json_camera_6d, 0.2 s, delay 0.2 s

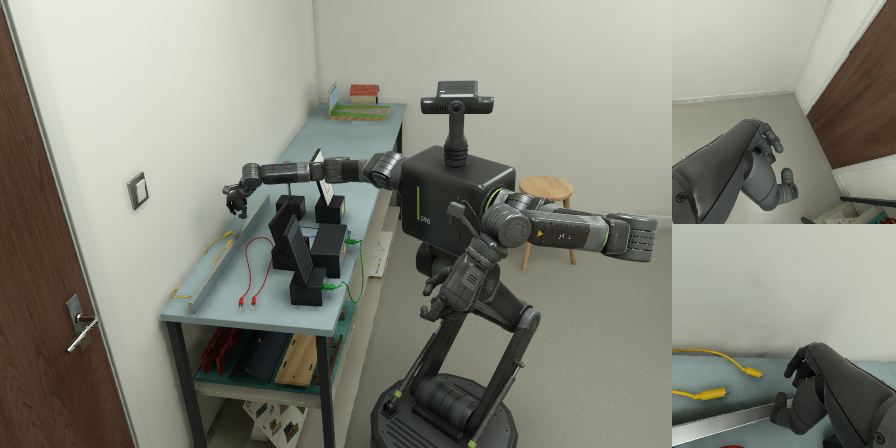R -371 -26 2204, 5 88 47, -70 -31 65, 13, tips 17 27 107, 18 65 108, 6 44 74, -10 41 66, -22 39 60. L 170 157 1145, -57 45 69, 24 -71 66, 14, tips 17 -27 106, 17 -67 107, 6 -44 74, -10 -41 67, -22 -39 60. Base. Camera 1078, -5 -88 -47
{"right": {"position": [-0.371, -0.026, 2.204], "rotation": [-0.717, 0.359, -0.598, -0.696, -0.313, 0.647], "gripper": 0.013, "thumb": [0.017, 0.027, 0.107], "index": [0.018, 0.065, 0.108], "middle": [0.006, 0.044, 0.074], "ring": [-0.010, 0.041, 0.066], "little": [-0.022, 0.039, 0.060]}, "left": {"position": [0.170, 0.157, 1.145], "rotation": [-0.790, -0.537, -0.296, 0.238, -0.713, 0.659], "gripper": 0.014, "thumb": [0.017, -0.027, 0.106], "index": [0.017, -0.067, 0.107], "middle": [0.006, -0.044, 0.074], "ring": [-0.010, -0.041, 0.067], "little": [-0.022, -0.039, 0.060]}, "base": [0.000, 0.000, 0.000]}

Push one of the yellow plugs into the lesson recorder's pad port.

{"right": {"position": [-0.383, -0.010, 2.200], "rotation": [-0.724, 0.355, -0.592, -0.689, -0.315, 0.653], "gripper": 0.013, "thumb": [0.018, 0.028, 0.107], "index": [0.017, 0.066, 0.108], "middle": [0.006, 0.043, 0.075], "ring": [-0.010, 0.040, 0.065], "little": [-0.021, 0.039, 0.060]}, "left": {"position": [0.170, 0.157, 1.145], "rotation": [-0.790, -0.536, -0.297, 0.238, -0.715, 0.658], "gripper": 0.014, "thumb": [0.017, -0.027, 0.106], "index": [0.017, -0.067, 0.107], "middle": [0.006, -0.043, 0.074], "ring": [-0.010, -0.041, 0.067], "little": [-0.021, -0.039, 0.060]}, "base": [0.000, 0.000, 0.000]}
